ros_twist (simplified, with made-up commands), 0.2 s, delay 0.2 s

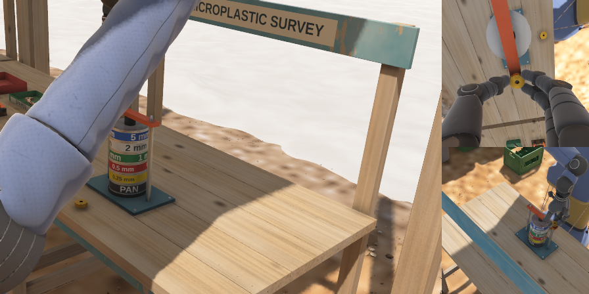R 673 231 261, 0 0 -100, -94 34 0, 20, tips 0 -21 176, 15 20 178, -15 23 178. Base. Camera -196 -837 652, 74 58 -36, 64 -76 9

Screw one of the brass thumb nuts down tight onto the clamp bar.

twist: {linear: {x: -0.005, y: -0.003, z: -0.001}, angular: {x: -0.02, y: -0.01, z: -1.57}}
gripper: {position: 0.005}
thumb: {thumb_x: 0.000, thumb_y: 0.000, thumb_z: 0.000}
index: {index_x: 0.000, index_y: 0.000, index_z: 0.000}
middle: {middle_x: 0.000, middle_y: 0.000, middle_z: 0.000}
cmd_vel: {linear: {x: 0.000, y: 0.000}, angular: {z: 0.00}}
